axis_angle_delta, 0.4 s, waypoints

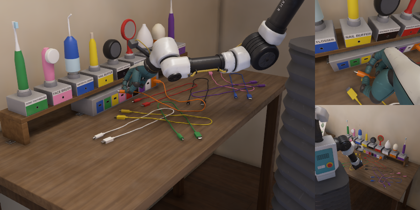R 479 -506 77, 51 -5 -86, -12 -99 -1, 1, tips 19 33 107, 21 54 109, 7 46 62, -10 44 55, -22 42 51. Base. Camera 870 673 533, -37 -85 -38, -92 40 -1

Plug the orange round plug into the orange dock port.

position: 0.0 0.0 0.0; gripper: 0.0; thumb: 0.0 0.8 -0.6; index: 0.0 -1.0 -0.7; middle: 0.0 0.0 0.0; ring: 0.0 0.0 0.0; little: 0.0 0.0 0.0
base: 0.1 0.1 -12.2
